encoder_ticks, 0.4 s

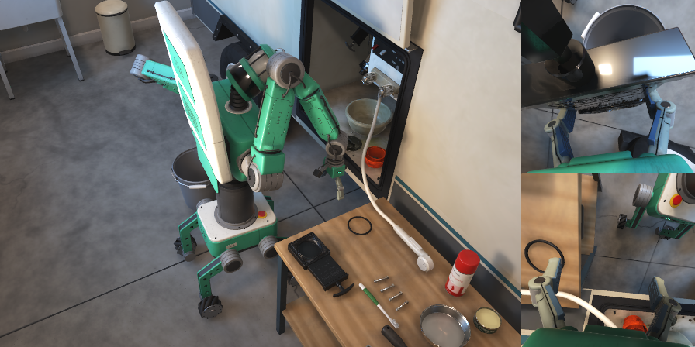R joints 167 -16 -8 144 37 -30 -37, 293 -288 713, 0 0 -100, 0 100 0, 116. L joints 86 130 44 138 -123 -61 49, 47 502 454, -10 -7 -99, -54 84 -1, 97. Torso joints 24. Base. Camera -451 -1395 2037, 27 67 -69, 92 -39 -1
3943,1866,1961,3684,2471,1710,1623,116,3022,3525,2550,3622,647,1350,2603,97,24,0,0,2048

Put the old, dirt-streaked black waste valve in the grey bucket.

3943,1864,1962,3684,2471,1709,1624,116,2813,3595,2537,3595,610,1570,2548,87,24,0,0,2048
